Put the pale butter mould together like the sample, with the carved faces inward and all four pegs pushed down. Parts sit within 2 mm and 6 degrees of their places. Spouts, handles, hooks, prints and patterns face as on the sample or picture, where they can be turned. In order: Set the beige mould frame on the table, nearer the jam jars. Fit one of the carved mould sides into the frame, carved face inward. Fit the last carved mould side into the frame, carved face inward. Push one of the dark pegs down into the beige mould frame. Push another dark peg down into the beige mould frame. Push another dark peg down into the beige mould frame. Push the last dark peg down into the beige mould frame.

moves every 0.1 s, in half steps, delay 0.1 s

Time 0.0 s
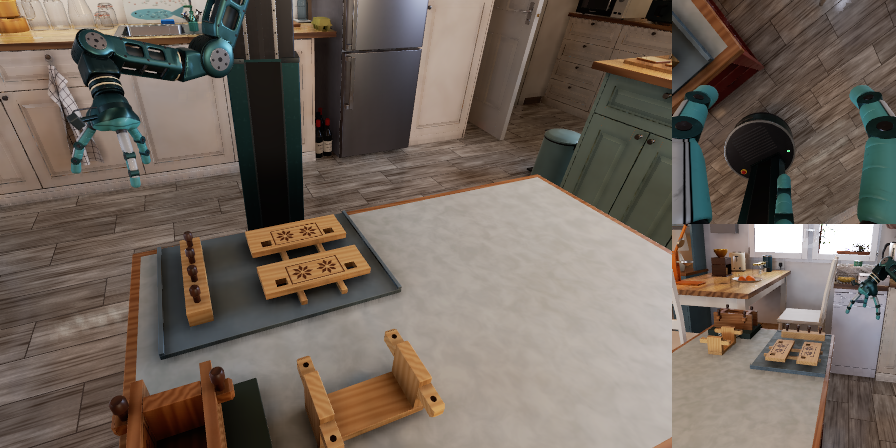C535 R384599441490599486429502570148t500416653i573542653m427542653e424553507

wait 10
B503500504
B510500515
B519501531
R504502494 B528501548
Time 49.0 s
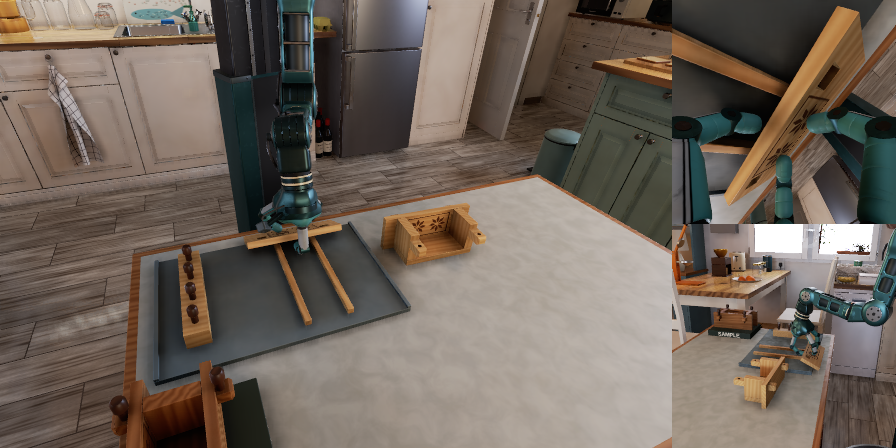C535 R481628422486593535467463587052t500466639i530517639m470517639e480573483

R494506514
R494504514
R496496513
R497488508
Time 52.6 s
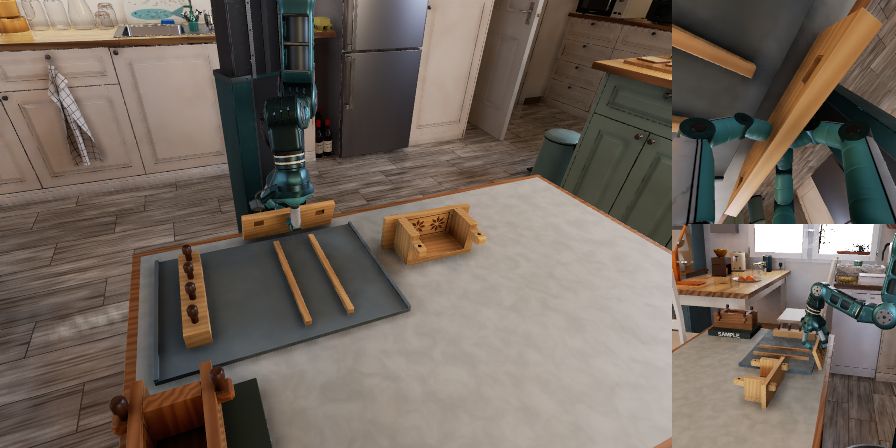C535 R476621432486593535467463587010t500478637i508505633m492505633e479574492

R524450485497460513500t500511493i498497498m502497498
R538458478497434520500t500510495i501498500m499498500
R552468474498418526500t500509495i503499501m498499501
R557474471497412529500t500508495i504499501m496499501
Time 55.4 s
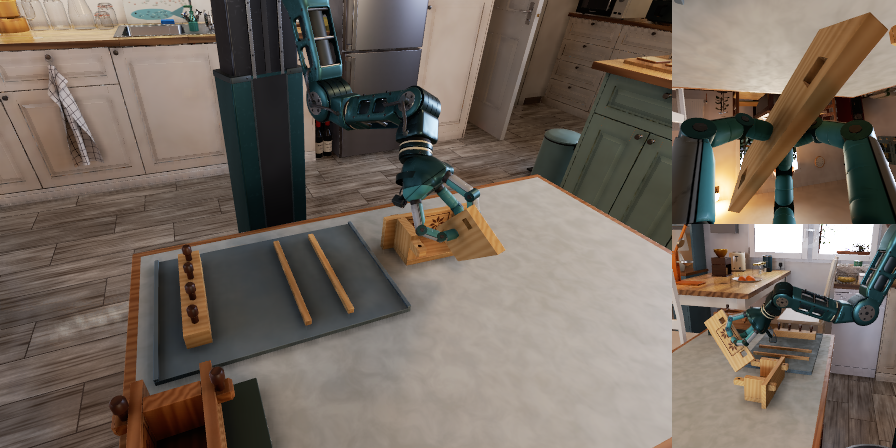C535 R562597384561557445579458544013t500479637i510506633m490506634e500568474

R533510494486422556500
R526514502486424556500
R515524512487426558500
R507530523490426559500
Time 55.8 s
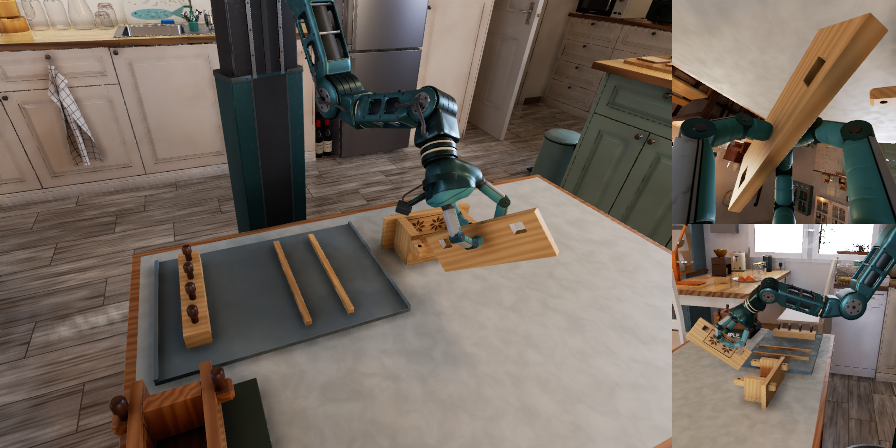C535 R569600383557577472553491584013t500479637i510506634m490506634e505564466

R498536535495428561500
R491540543500430561500m502499498
R484544548502434557500i498499498
R483546549504442552500t500506497
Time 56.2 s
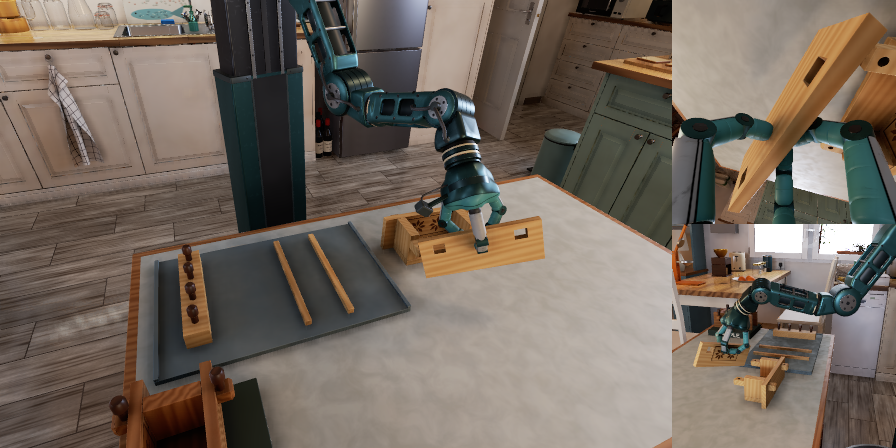C535 R569607390529595492504507600013t500479637i510506634m490506634e510561463

R484546540504456538500i498499499
R489544526502472526500
R492536515502486513500
R496524506
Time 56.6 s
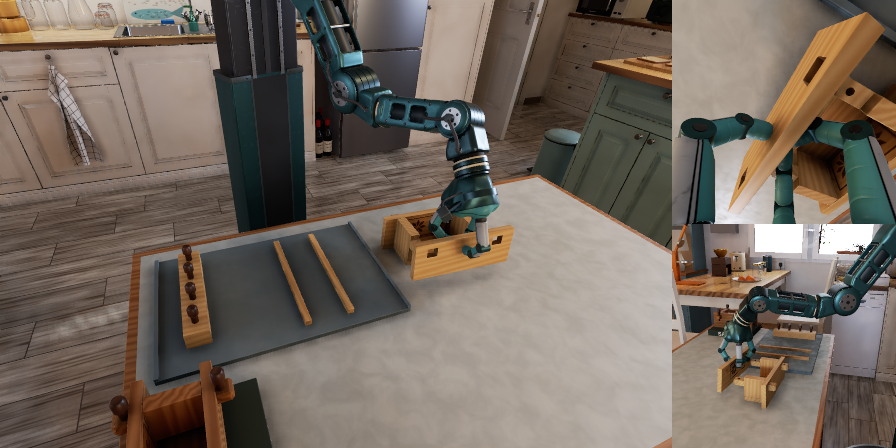C535 R565617398502600499471501596013t500479637i510506634m490506634e513560464

R498512501
hold
Rm502499499
hold
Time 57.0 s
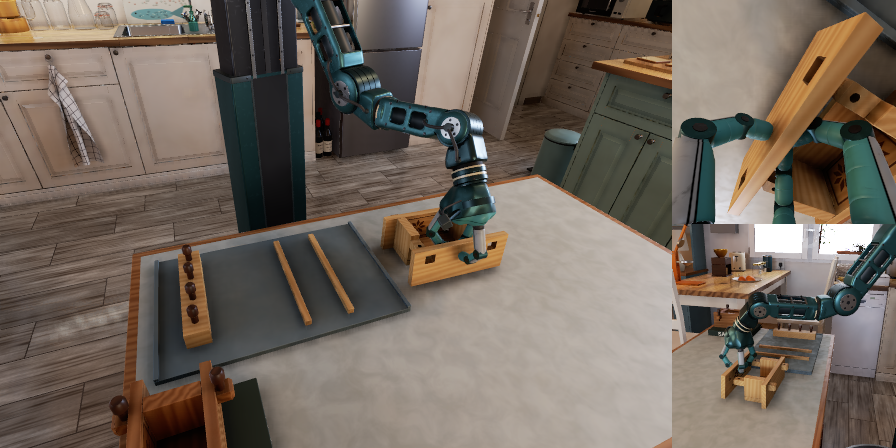C535 R564621399500600500469500595013t500479637i510506634m490506634e513560464

hold
R501502502504500503500
R500506504506500504500
R500506504507500505500i499499499m501499499
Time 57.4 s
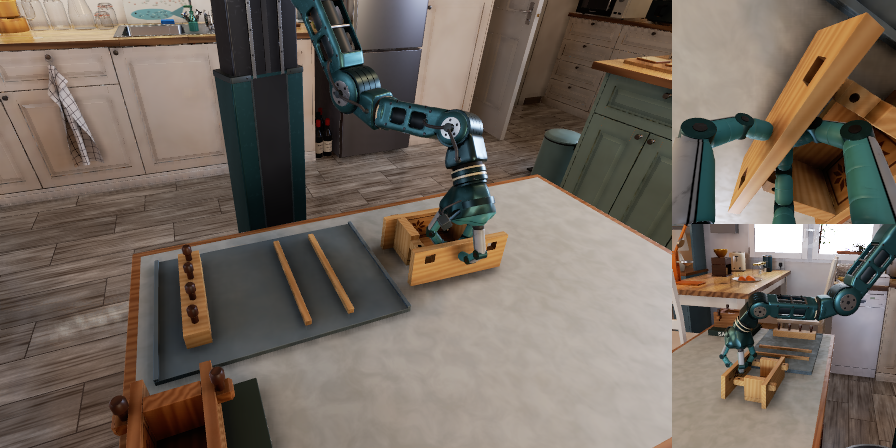C535 R564621399500600501469499595013t500479637i510506634m490506634e513559463

R498506505506500504500
R499504507t500505497
R497504511
R496500513
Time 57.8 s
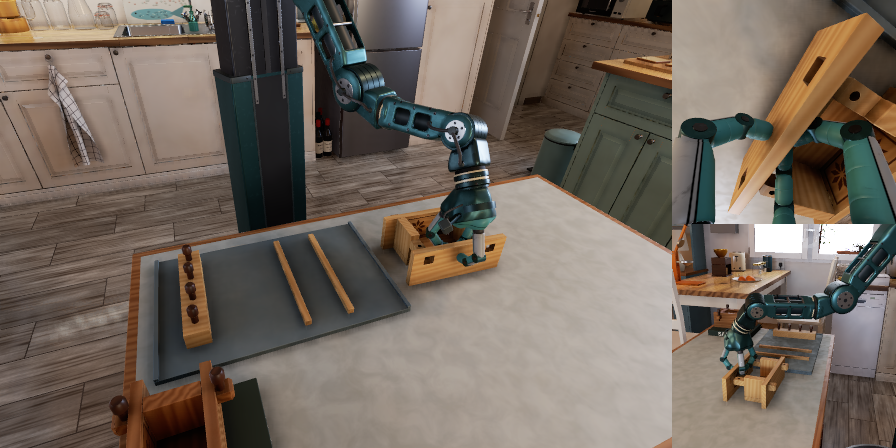C535 R564623401497600505469495595013t500479637i510506634m490506634e515558462

R495498512
R495498512
R496500513
R496500518
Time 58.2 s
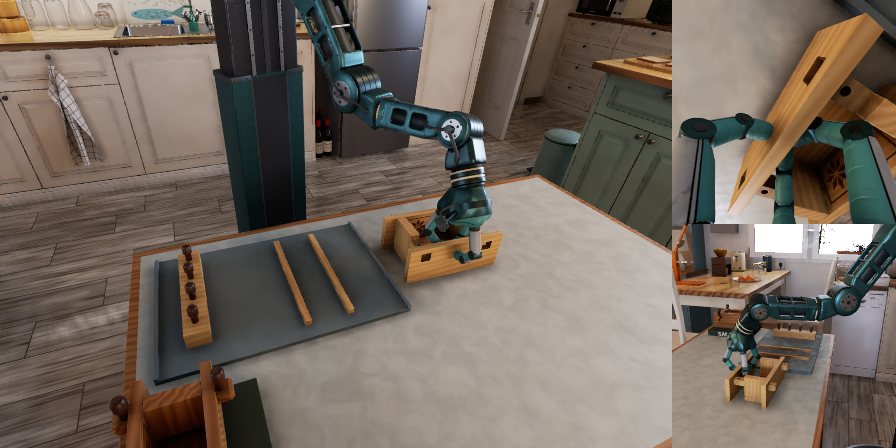C535 R563623403497600505469495595013t500479637i510506634m490506634e513560464

R493498522
R490498525
R492498524
R493500522
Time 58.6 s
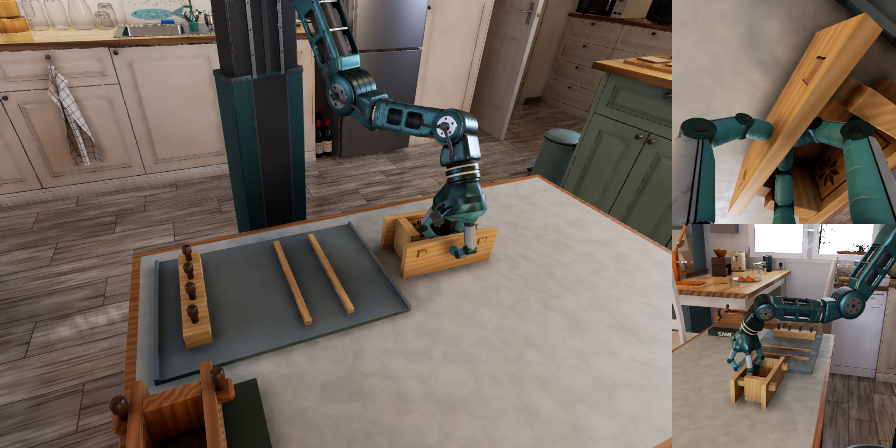C535 R562623407497600505469495595013t500479637i510506634m490506634e511562468

R494498519
R494498514
R497498511
hold
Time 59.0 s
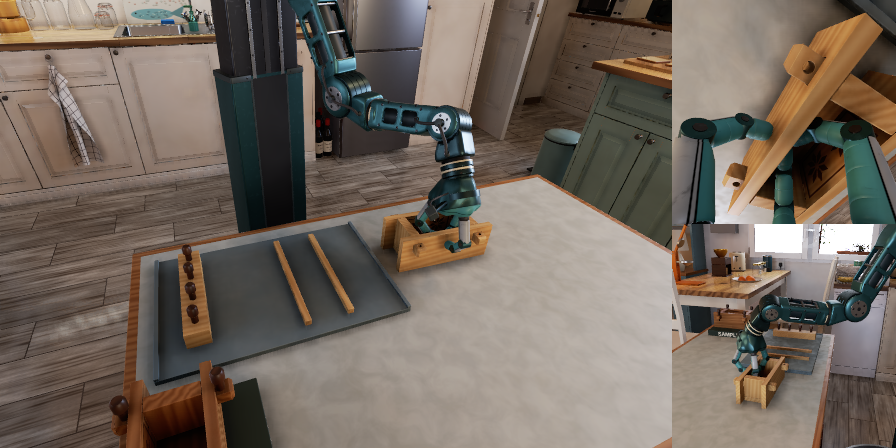C535 R561623411497600505469495595013t500479637i510506634m490506634e509565471

R499500503
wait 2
Rt500504498
R499498503t500501500i499500500m501500500
Rt500499500i501500500m499500500
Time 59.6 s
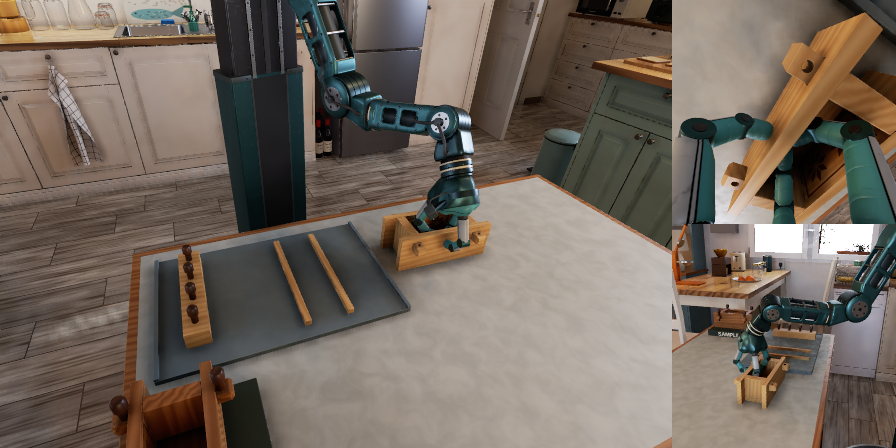C535 R560623412497600505469495595013t500479637i510506634m490506634e508565471

R498496505t500499500i501501500m499501500
R498490505t500498499i502501500m498501500
R499484503t500498499i503502500m497502500
R500474500t500495499i507504500m493504500
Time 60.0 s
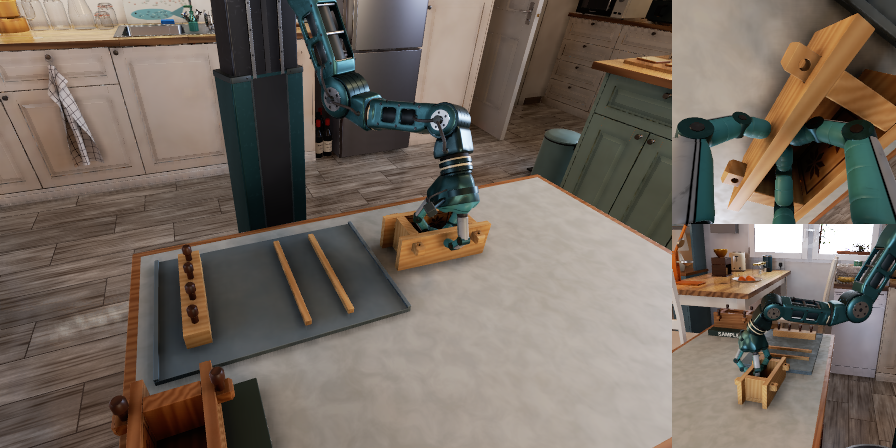C535 R560621412497600505469495595017t500476638i511507634m489507635e508565472

R500466500t500490500i512507501m487507501
R500470500t500493500i511507502
R500480500t500498500m492505502
R500490500t500503499
